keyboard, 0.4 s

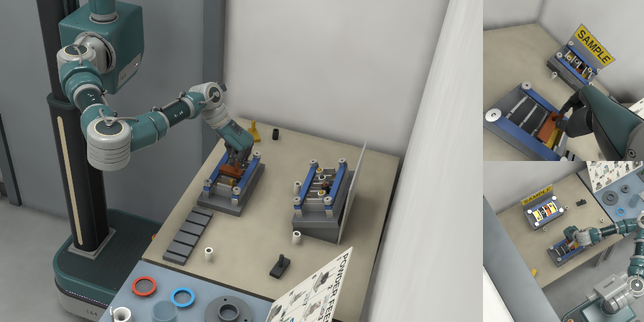R 42 1050 1311, -6 100 1, 97 6 -25, 0, tips 16 36 124, 16 58 125, 6 45 63, -10 43 56, -22 42 51. Base. Camera 1170, 3 63 78, 100 -5 0

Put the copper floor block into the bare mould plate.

> f10 q1 j1 x1
